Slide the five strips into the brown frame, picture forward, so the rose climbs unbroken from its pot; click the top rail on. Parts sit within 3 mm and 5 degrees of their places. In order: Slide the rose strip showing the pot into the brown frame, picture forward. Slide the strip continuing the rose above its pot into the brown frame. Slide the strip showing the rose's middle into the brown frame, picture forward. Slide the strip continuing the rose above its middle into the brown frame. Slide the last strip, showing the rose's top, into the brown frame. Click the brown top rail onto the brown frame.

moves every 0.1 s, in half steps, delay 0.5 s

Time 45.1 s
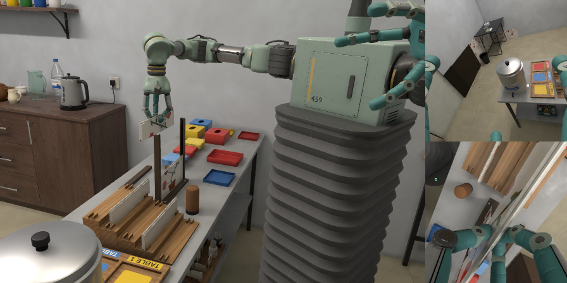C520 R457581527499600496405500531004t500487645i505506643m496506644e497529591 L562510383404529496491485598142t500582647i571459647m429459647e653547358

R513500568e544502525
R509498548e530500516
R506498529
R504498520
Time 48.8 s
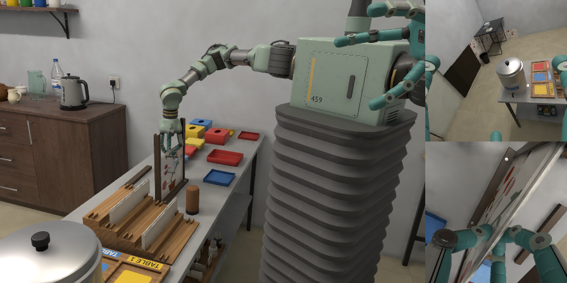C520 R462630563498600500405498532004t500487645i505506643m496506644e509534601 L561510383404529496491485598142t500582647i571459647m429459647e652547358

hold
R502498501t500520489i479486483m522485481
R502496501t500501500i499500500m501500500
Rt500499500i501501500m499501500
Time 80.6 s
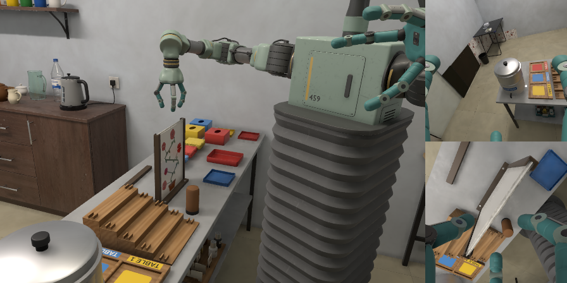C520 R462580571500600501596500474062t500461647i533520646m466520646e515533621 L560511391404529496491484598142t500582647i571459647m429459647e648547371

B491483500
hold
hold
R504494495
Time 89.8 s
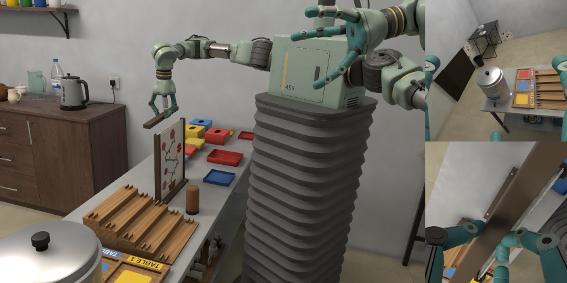C520 R460591565498600504595503469018t500477645i505513640m495513640e484529629 L551510424404529496491485598142t500582647i571459647m429459647e642547398

hold
hold
hold
hold
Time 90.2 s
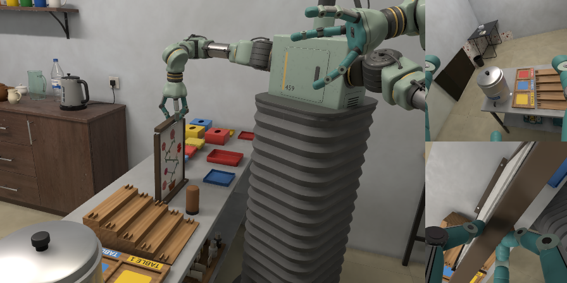C520 R468592560498600505595503469018t500477645i505513640m495513640e482529627 L551510424404529496491485598142t500582647i571459647m429459647e642547398

R490502507
R480506510497500501500
R474512512
R477514511497500503500
R485518508
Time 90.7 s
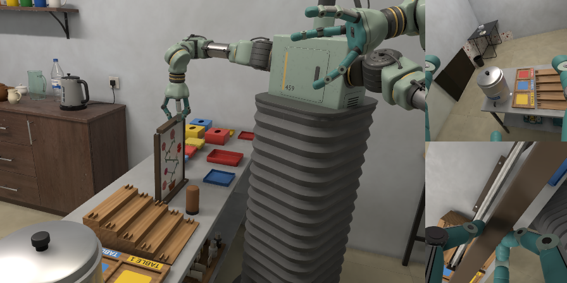C520 R469592560498600505595503469018t500477645i505513640m495513640e481529627 L551510424404529496491485598142t500582647i571459647m429459647e642547398

R493520506
R500516504
R504510506
R503504508
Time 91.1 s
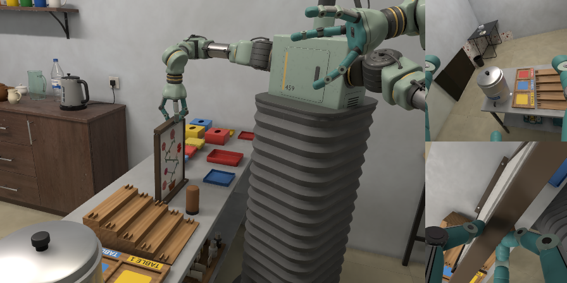C520 R466594561498600503595503469018t500477645i505513640m495513640e482529628 L551510424404529496491485598142t500582647i571459647m429459647e642547398

R505502509
R504502506496500500500
R505502504493500501500
R504504502
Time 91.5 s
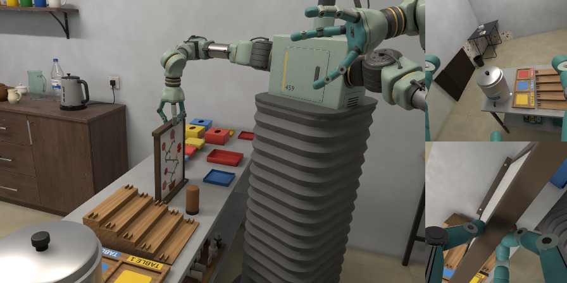C520 R464597562497600503595504469018t500477645i505513640m495513640e483530628 L551510424404529496491485598142t500582647i571459647m429459647e642547398

R502504501495500502500
R502508501
R503510499
R503508499
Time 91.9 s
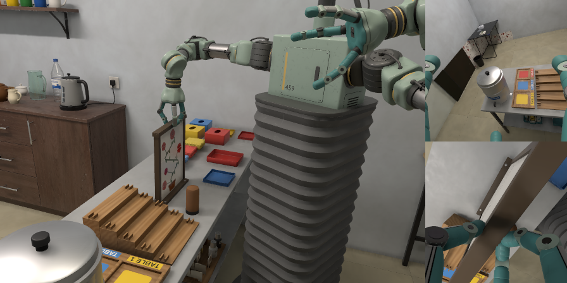C520 R465598563497600501595503469018t500477646i505513640m495513641e484530630 L551510424404529496491485598142t500582647i571459647m429459647e642547398

hold
hold
hold
R502510501
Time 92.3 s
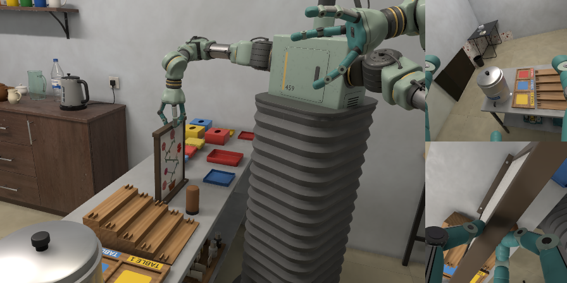C520 R465599563496600499595503469018t500477645i504513640m495513640e485530631 L551510424404529496491485598142t500582647i571459647m429459647e642547398

R502516501
R502524501
R502530501i474475471
R501534503
R501536503m527475470
Ri474475472
R501534503
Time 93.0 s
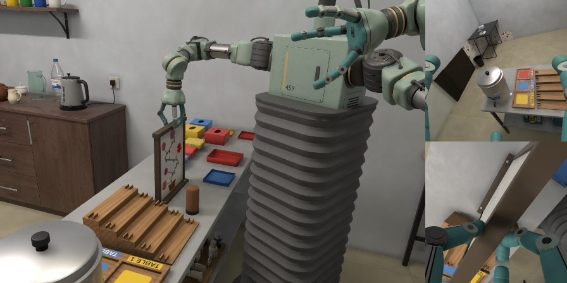C520 R465600562496600499595504469018t500476645i505513639m495512640e485530631 L551510424404529496491485598142t500582647i571459647m429459647e641547398

hold
Rt500539474
hold
hold
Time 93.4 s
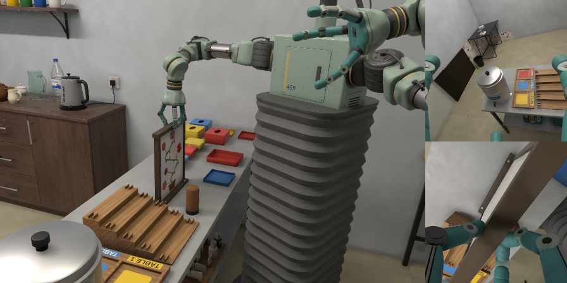C520 R465600562494600498595505469018t500476645i505513639m495512640e485530630 L552510424404529496492485598142t500582647i571459647m429459647e641547398

R503518503
R503510503
R503502503
R503494503
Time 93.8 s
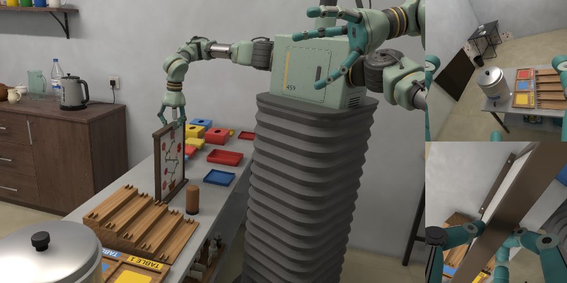C520 R465601562494600499595505469017t500477645i505512639m495512639e485530630 L552510423404529496491484598142t500582647i571459647m429459647e641547398

R504492502
hold
Ri474475471
hold
hold
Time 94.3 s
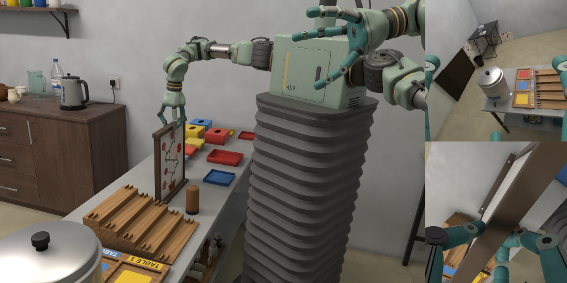C520 R464601562495600499595505469017t500477645i505512639m495512640e485530630 L551510423404529496491484598142t500582647i571459647m429459647e641547398

hold
R504498502t500522490i484486488m516486487
R504500502t500501500i499500500m501500500
Rt500499500i501500500m499500500
